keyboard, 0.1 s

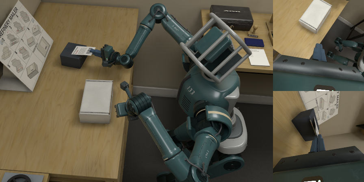R -198 1098 1346, -88 10 47, -9 -99 5, 0. L -15 979 832, -26 82 52, 94 9 32, 0. Base. Camera 2050, 2 72 70, 100 -3 0

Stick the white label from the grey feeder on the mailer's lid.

R> d12 r10 s4 x1
